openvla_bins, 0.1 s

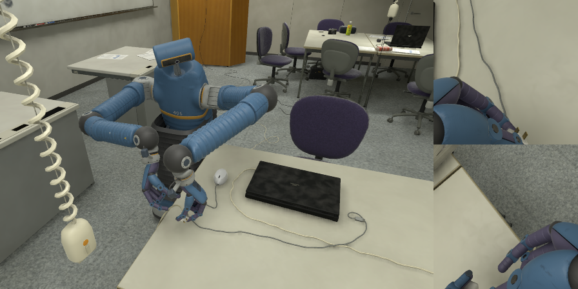R -159 196 984, 73 67 -9, -65 73 20, 30, tips 15 9 144, 15 73 142, 6 35 80, -9 32 70. L -110 248 964, -40 80 45, -91 -29 -30, 8, tips 17 -24 145, 15 -57 142, 7 -38 68, -9 -36 58. Camera 1525, 1 -86 -51

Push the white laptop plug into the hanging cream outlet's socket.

128 128 128 128 128 128 61 128 128 128 128 128 128 128 128 128 128 128 128 128 128 128 128 128 128 0 128 128 128 128 128 128 128 128 128 128 128 128
